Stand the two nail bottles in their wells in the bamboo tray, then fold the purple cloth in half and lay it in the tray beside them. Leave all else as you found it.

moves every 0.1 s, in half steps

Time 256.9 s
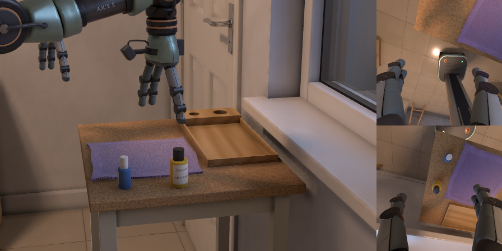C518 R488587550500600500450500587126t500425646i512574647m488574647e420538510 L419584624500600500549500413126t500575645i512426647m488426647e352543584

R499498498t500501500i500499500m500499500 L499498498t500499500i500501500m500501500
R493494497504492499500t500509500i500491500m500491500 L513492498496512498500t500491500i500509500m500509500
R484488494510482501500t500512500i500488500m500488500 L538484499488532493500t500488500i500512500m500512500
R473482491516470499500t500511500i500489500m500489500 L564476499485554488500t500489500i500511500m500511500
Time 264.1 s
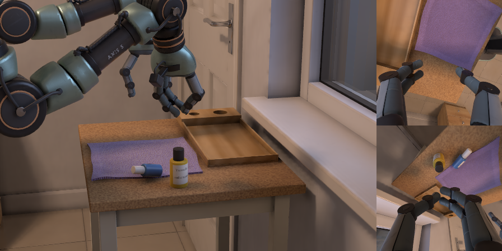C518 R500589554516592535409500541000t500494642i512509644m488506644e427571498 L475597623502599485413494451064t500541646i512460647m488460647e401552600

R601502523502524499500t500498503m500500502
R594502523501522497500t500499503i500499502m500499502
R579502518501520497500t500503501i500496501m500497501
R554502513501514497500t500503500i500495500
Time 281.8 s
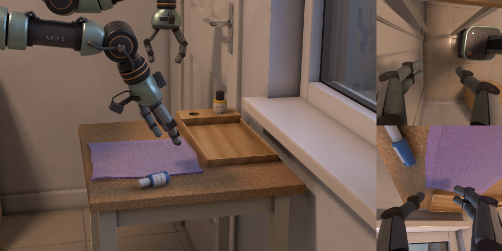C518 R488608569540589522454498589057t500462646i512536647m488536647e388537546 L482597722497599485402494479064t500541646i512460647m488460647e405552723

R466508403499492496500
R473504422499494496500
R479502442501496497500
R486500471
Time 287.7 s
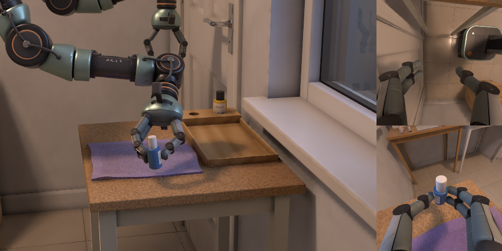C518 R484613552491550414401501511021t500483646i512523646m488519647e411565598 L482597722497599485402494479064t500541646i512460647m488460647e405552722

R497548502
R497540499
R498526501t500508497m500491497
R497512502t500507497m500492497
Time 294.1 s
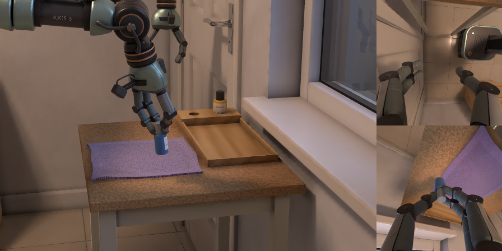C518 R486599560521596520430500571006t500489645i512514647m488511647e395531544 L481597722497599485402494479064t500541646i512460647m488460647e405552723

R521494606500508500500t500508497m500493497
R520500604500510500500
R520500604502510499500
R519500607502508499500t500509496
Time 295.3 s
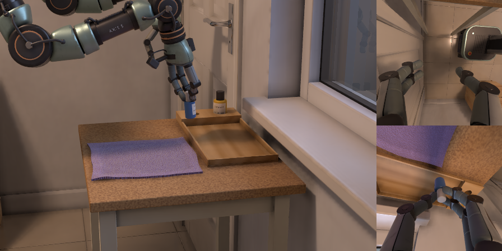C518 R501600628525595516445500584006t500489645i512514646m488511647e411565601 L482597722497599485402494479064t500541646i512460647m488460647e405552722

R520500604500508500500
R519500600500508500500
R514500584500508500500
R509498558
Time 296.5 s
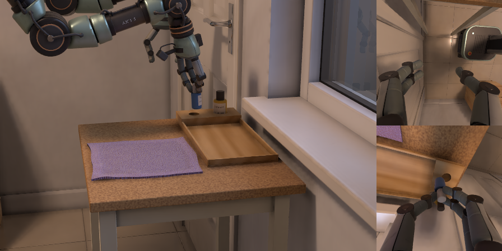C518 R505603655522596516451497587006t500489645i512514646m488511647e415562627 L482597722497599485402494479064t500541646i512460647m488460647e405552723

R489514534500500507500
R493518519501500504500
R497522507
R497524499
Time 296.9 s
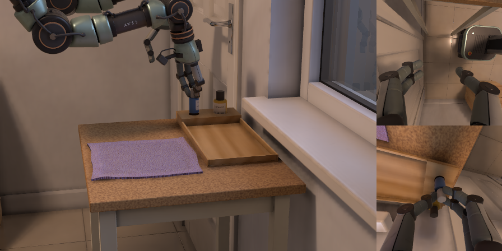C518 R504607659519597516451496587006t500489645i512514646m488511647e416561630 L482597722497599485402494479064t500541646i512460647m488460647e405552723

R496524498
R497524499
R498520501
R497512499
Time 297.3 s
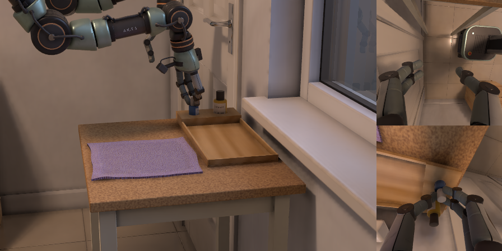C518 R504613658519597516451496587006t500489645i512514646m488511647e415562630 L482597722497599485402494479064t500541646i512460647m488460647e405552722

hold
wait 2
R498498501
hold
R498496501t500505498i500495498m500496498
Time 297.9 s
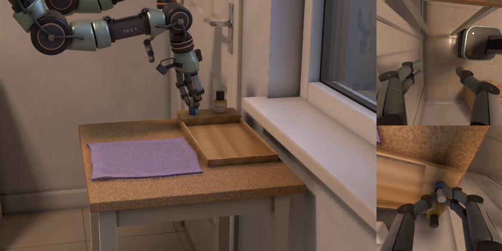C518 R504613658519597516451496587006t500489645i512514646m488511647e415562629 L482597722497599485402494479064t500541646i512460647m488460647e405552722

R497492499t500501500i500499500m500499500
R497486499t500498500i500502500m500502500
R494478499t500497500i500503500m500503500 L500498500
R491462501501508502500t500496500i500504500m500504500 L503498501502500499500
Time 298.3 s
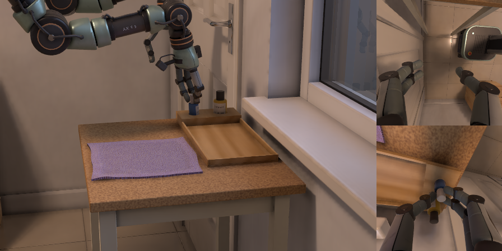C518 R503610658519597516451496587011t500486646i512517647m488513647e415562630 L482597722497599485402494479064t500541646i512460647m488460647e405552723

R486442504503520505500t500492500i500508500m500509500 L504498499
R486446512505540511500t500484500i500515500m500516500 L504498499503500498500
R491468520509564518500t500485500m500515500 L506498501
R495484525509578521500i500507500 L508498502503500498500
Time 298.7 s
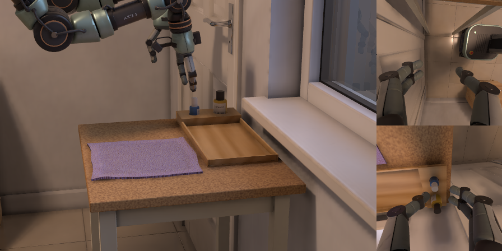C518 R501601661515598514487488598040t500471646i512530647m488528647e416560633 L484597722498599487402495479064t500541646i512460647m488460647e406551722

R496490527507582522500 L508500502503500498500
R496490527506580520500 L507498500503500498500
R493490526506584520500 L507498500
R492490524505584518500 L507498500502500496500
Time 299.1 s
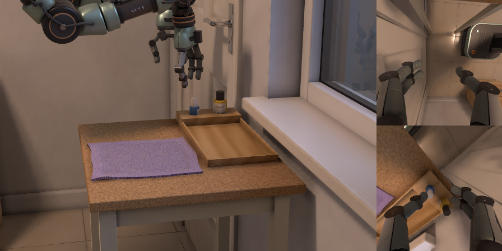C518 R500599667508599511548486586045t500469646i512530647m488531647e420556638 L486597722499599489402497479064t500541646i512460647m488460647e407550722

R493488526502584518500 L507498500
R493490526500584519500 L507498500503500498500
R496490527499582517500 L507498500503500498500
R495490522499572513500 L506498498503500498500
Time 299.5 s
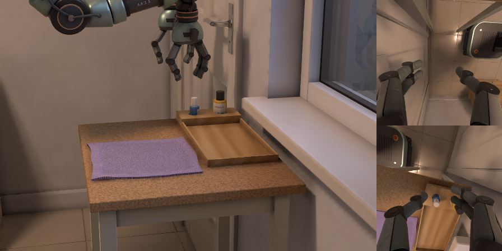C518 R499597673501600508591496542045t500469646i512530647m488531647e424551642 L488597723501600491402499479064t500541646i512460647m488460647e408549722

R496492517498556511500 L504498499
R497494509500536507500
R497496502499516503500
hold
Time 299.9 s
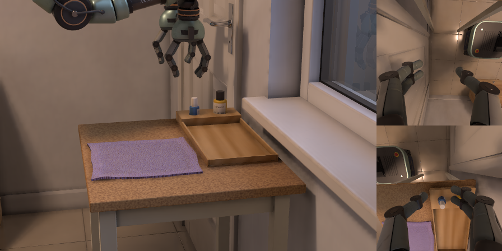C518 R499597675498600508598500521045t500469646i512530647m488531647e425548643 L489597723502600492402500479064t500541646i512460647m488460647e409548721

R497498499
hold
hold
hold
R498498497
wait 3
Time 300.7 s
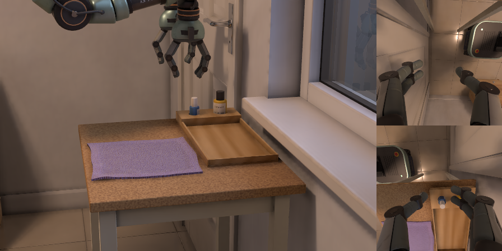C518 R499597674498600508598500521045t500469646i512530647m488531647e425549643 L489597723502600492402500479064t500541646i512460647m488460647e409548721

B499498500
B497492500
B493483499
R498498494 B490473498
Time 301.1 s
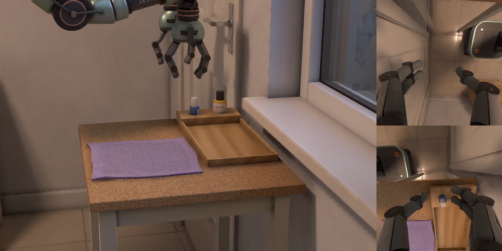C518 R499597672498600507598500521045t500469646i512530647m488531647e425549639 L488597720502600491402500479064t500541646i512460647m488460647e408548718

L498494489 B486464498
L498494489 B484457498
B481450498
B479447497
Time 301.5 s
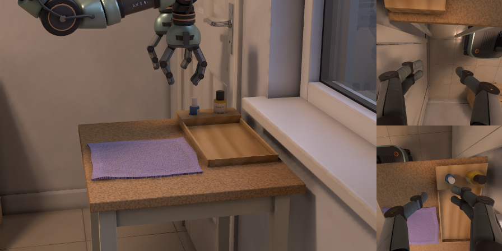C518 R496597650498600508598500520045t500469646i512530647m488531647e422549620 L486597699502600492402500480064t500541646i512460647m488460647e405548698

B477441497
B476438497
B475437497
B475437497
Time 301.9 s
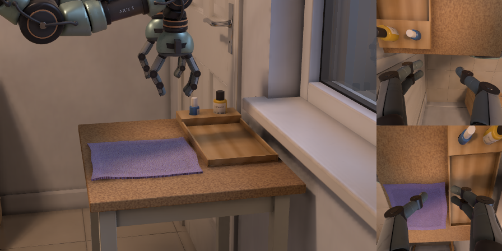C518 R491597621498600508598500519045t500469646i512530647m488531647e417549591 L481597669501600492402500480064t500541646i512460647m488460647e401548670

B476437497
B477440497
B478443497
B480448497
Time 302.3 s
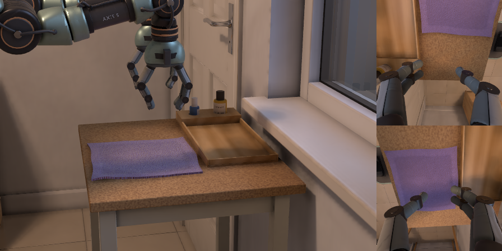C518 R486597591498600508598500519045t500469646i512530647m488531647e411548562 L477597640501600492402500481064t500541646i512460647m488460647e397548641

B483455497
B485462498
B487469498
B491477499
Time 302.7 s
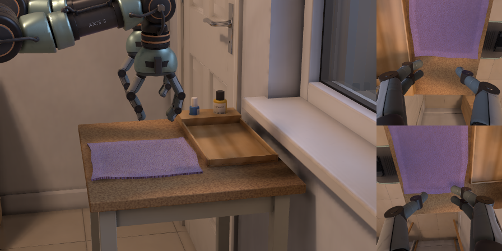C518 R482597571498600508598500518045t500469646i512530647m488531647e408548543 L474597620501600492402500482064t500541646i512460647m488460647e394548622

B495487499
hold
hold
hold
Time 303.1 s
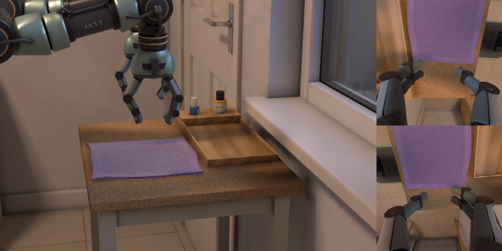C518 R482597568499600508598500518045t500469646i512530647m488531647e407548539 L473597616501600492402500482064t500541646i512460647m488460647e393548618

hold
hold
hold
hold
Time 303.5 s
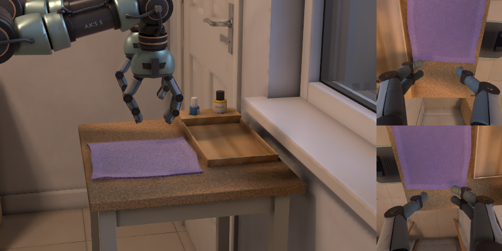C518 R482597568498600508598500518045t500469646i512530647m488531647e407549539 L473597617501600492402500482064t500541646i512460647m488460647e393548618

hold
hold
hold
R494518499t500495500i500504500m500504500 L495518496498500501500
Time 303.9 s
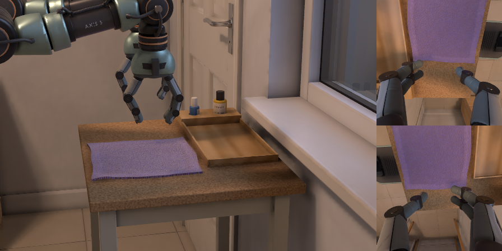C518 R482597568498600508598500518045t500469646i512530647m488531647e407548539 L473597617501600492402500482064t500541646i512460647m488460647e393548618

R490542499t500490500i500510500m500509500 L491540494496500505500
R488562500i500509500 L490562492
R488570500 L490570492
R487574502 L487574492
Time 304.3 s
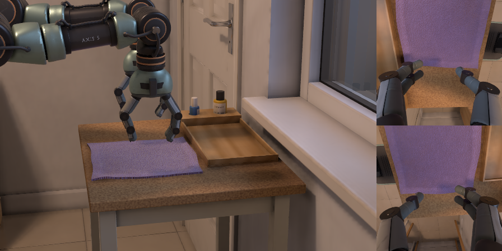C518 R480609568498600507598500518062t500460646i512539647m488539647e405551538 L472609615499599490402497482064t500541646i512460647m488460647e392549619

R488570500 L490570492
R490556499 L492556495501500497500
R494544499 L493542497
R496532501 L494532499502500496500
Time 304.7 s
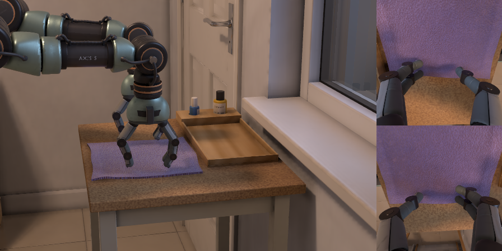C518 R479623568498600507598500518063t500459646i512540647m488539647e405551537 L470623614500600490402498482064t500541646i512460647m488460647e392550620

R497522499 L497524499504500495500
R497510499 L496512498
hold
Rm500501500
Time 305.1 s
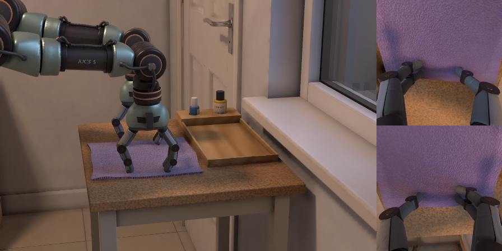C518 R479625568500600508598499518063t500459646i512540647m488539647e406551537 L470625614503600492402501482064t500541645i512460647m488461646e391550619

R497506499 L497506499m500499501
Rm500502500
Rt500504500i500496500m500496501 Lt500496500i500504500m500504501
Rt500505500i500495500m500495501 Lt500495500i500505500m500505500
Li500505500
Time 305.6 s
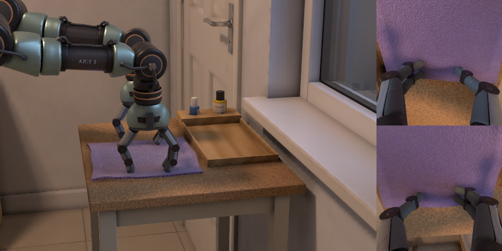C518 R479625568500600508598499518060t500460646i512537647m488538647e406550537 L471625614503600492402501482061t500540646i512462647m488462646e391550619

Rt500505500i500495500m500495500 Lt500495500i500505500m500505500
Rt500505500i500495500m500495500 Li500505500
Rt500505500i500495500 Lt500495500i500505500
Rt500505500i500495500 Lt500495500i500505500m500500501
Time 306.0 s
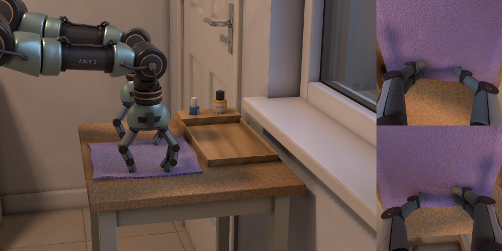C518 R479625568500600508598499518055t500463646i512532647m488537647e406551537 L471625614503600492402501482058t500539646i512467647m488462646e392550619

Rt500506500i500495500m500499500 Lt500495500i500505500
Ri500495500 Lt500500499i500505500
Rt500506499i500495500m500499500 Li500506500
Rt500506499i500495500m500499500 Li500506500
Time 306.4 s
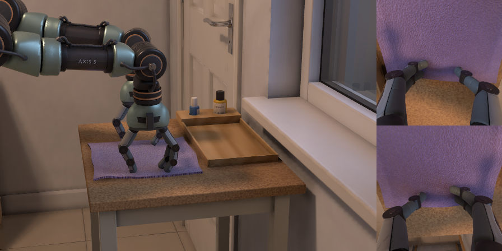C518 R479625568499600508598499518050t500466646i512528647m488538646e406551537 L471625614503600492402501482056t500539645i512471647m488462646e391550619

Ri500494499m500499500 Li500506499
Rt500505500i500494500 Li500506499
Rt500505500i500494500m500500501 Lt500500501i500506500
Rt500505500i500495500 Li500505500
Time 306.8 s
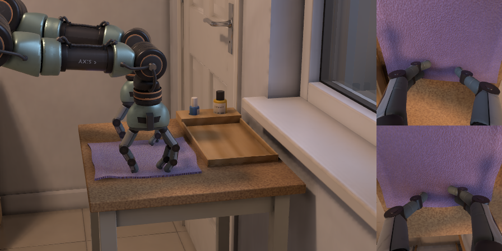C518 R479625568499600508598499518045t500469646i512524647m488538646e406551537 L471625614503600492402502482053t500540645i512477647m488462646e391550619

Rt500506499i500494499 Li500505500
Rt500506499i500493499 Li500506500
Li500506500
Rt500505500i500494499 Li500505500
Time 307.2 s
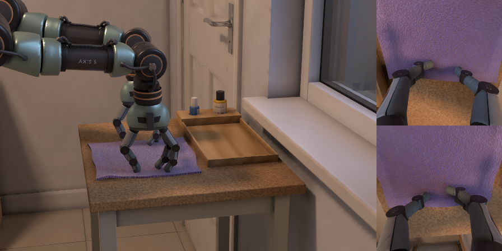C518 R479625568500600508598499518039t500473645i512519647m488538646e406551537 L471625614503600492402501482051t500539646i512481647m488462646e391550619

Rt500505500i500494500 Li500506500
Rt500505500i500495500 Li500507499
Rt500506500i500495500 Li500507499
Rt500506500i500494500 Li500507499
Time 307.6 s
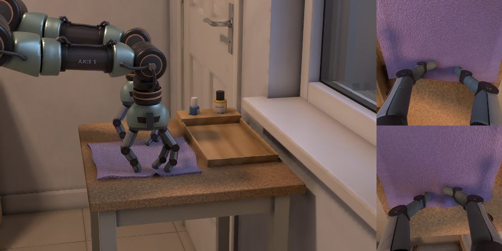C518 R479625568500600508598499518034t500475646i512515647m488539647e406551537 L471625614503600492402501482048t500539646i512488647m488462646e391550619

Rt500501499i500494499 Li500506500
Ri500494499 Li500505500
Ri500493499 Li500505500
Rt500501500 Li500506499
Rt500501500i500494500 Li500507499
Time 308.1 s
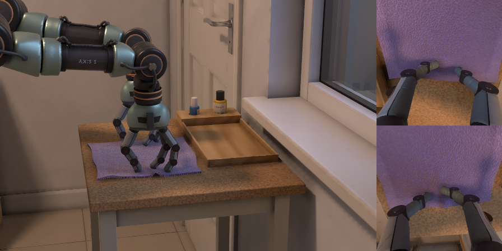C518 R479625568500600508598499517032t500474646i512510647m488538647e406551537 L471625614503600492402501482045t500540646i512492648m488463647e391550619

Ri500493499 Li500507499m500499500
Rt500501500i500493499m500501500 Li500507499
Rt500510497i500490496m500492499 Lt500489498i500509495m500508499
Rt500521492i500484491m500484497 Lt500478495i500516491m500516497
Rt500528488i500478488m500477496 Lt500470491i500522487m500523495
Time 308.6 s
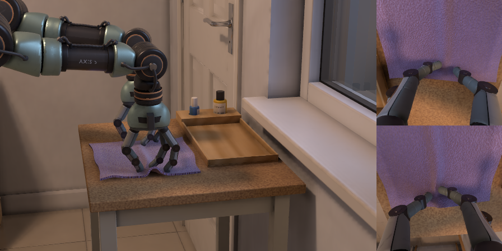C518 R479625568500600508598499517020t500481644i512504646m488534646e406551537 L471625614503600492402501482032t500532644i512500644m488465646e392550619

Rm500479496 Lt500476492i500518491m500524495
Rt500516493i500482492m500485497 Lt500484495i500512495m500520496
Rt500516494i500480491m500490498 Lt500487496m500513497
Rt500515494i500479490 Lt500488497m500509499
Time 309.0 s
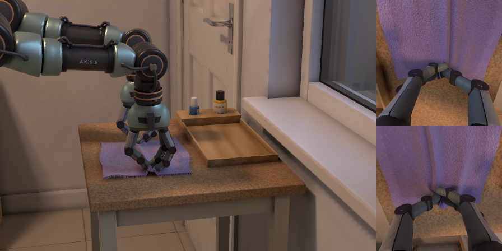C518 R479625569499600508598499518000t500494639i512502646m488516643e406551537 L471626614502600492402501482000t500513640i512508642m488489641e391550619

Rt500513494i500478489m500493498 Lt500488496m500506499
Rt500514493m500493497 Lt500488496m500505500
Rm500493498 Lt500488495m500505499
Rt500515493m500493498 Lm500506498
R492504495 L494502499t500489495
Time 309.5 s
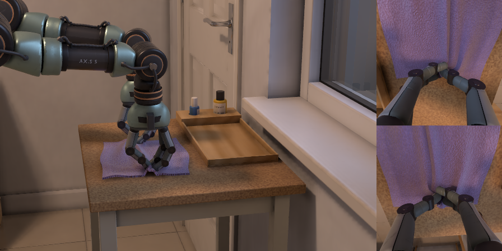C518 R479625569499600508598499518000t500495641i512502647m488514643e406550537 L471625614502600492402501482000t500510640i512508642m488492642e392550619

R495486496t500515492m500493498 L494486499498500504500
R495466496501500502500t500515491m500492497 L494464499496500505500
R496448498504500502500t500513493m500493497 L498446501496500501500i500511493m500506498
R498438501510500501500i500486491m500495498 L500438500494500494500t500490495
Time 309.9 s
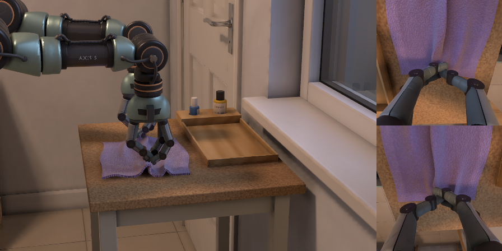C518 R479619568498600509598500517000t500501639i512495644m488509642e404552537 L471619614500599489402498482000t500508640i512509642m488492642e391551619

R501430502516500495500 L502428503491500487500
R505426504518500488500t500493507i500505503m500505505 L503426505487500480500m500507497
R506428506521500484500i500509503 L506428506485500477500
R508434505522502483500i500508502m500503504 L509434506483498478500
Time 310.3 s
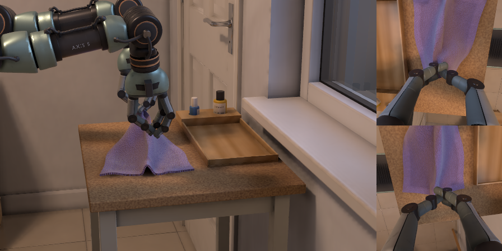C518 R480604570506597523598490517000t500500642i512498646m488513645e400556535 L472604614514597481402510482000t500508640i512509642m488493642e385556619

R507444503518502484500m500498501 L508444505489498479500
R504468502511500491500t500494503m500496500 L502468503
Rt500493503i500504501m500495500 L500488500499500496500
Ri500504501m500495500
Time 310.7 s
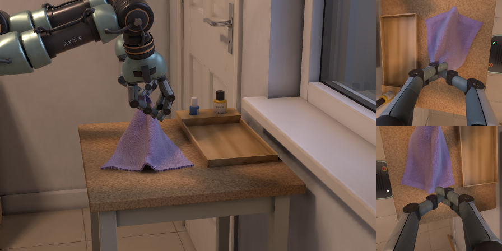C518 R482596570513594531597481515000t500501642i512501646m488511647e398558534 L474596615524594476404519480000t500508640i512509642m488493642e382558620

Rt500492503i500505501m500495500
R497498499t500492503m500494499
Rt500494502i500503501m500497499
R497498499m500498498
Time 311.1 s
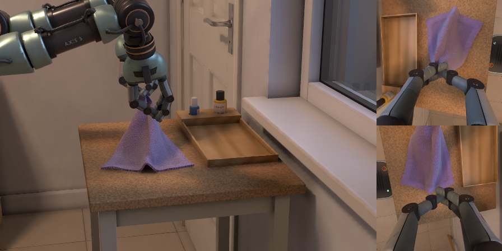C518 R482596570513594531597481515000t500501641i512500646m488508647e398558534 L474596615524594476404519480000t500508640i512509642m488493642e382558620

Rt500494502i500504501
Rt500494502
Ri500505501
Rt500494502
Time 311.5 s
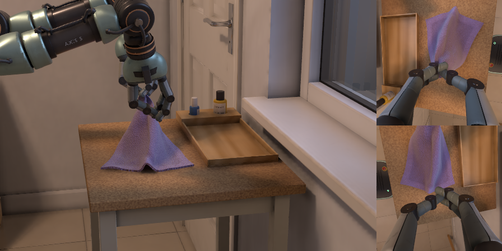C518 R482596570513594531597481515000t500500640i512500645m488508646e398558534 L474596615524594476404519480000t500508640i512509642m488493642e382558620

Rt500493502i500506502
hold
hold
Rt500493503i500507503
